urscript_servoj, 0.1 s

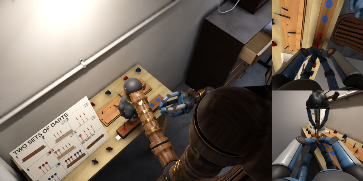R joints -53 -23 36 73 127 -62 5, 443 -77 110, 42 91 -2, 64 -31 -71, 15, tips 0 -17 179, 17 0 179, 0 17 179, -17 0 179. L joints -28 1 8 101 0 -102 79, 520 85 126, 1 0 -100, -51 -86 0, 0, tips 0 9 178, 10 0 178, 0 -9 179, -8 1 178. Torso joints 712. Base. Camera 46 575 1431, 37 -40 -84, -70 -71 3
servoj([-0.9223, -0.4093, 0.6268, 1.2761, 2.2195, -1.0813, 0.0855]) # right
rq_move(236) # right
set_thumb([0.000, -0.017, 0.179]) # right
set_index([0.017, 0.000, 0.179]) # right
set_middle([0.000, 0.017, 0.179]) # right
set_ring([-0.017, 0.000, 0.179]) # right
servoj([-0.4832, 0.0200, 0.1453, 1.7623, -0.0025, -1.7742, 1.3715]) # left
rq_move(255) # left
set_thumb([0.000, 0.009, 0.178]) # left
set_index([0.010, 0.000, 0.178]) # left
set_middle([0.000, -0.009, 0.179]) # left
set_ring([-0.008, 0.001, 0.178]) # left
set_torso([0.712])
set_base([0.000, 0.000, 0.0000])

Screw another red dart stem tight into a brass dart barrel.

servoj([-0.9224, -0.4097, 0.6269, 1.2772, 2.2193, -1.0808, 0.0865]) # right
rq_move(235) # right
set_index([0.018, 0.000, 0.179]) # right
servoj([-0.4718, 0.0240, 0.1353, 1.7497, -0.0014, -1.7761, 0.9515]) # left
set_thumb([0.000, -0.001, 0.173]) # left
set_index([-0.005, -0.001, 0.170]) # left
set_middle([0.003, 0.006, 0.169]) # left
set_ring([0.004, 0.000, 0.171]) # left
set_base([0.000, 0.000, 0.0002])
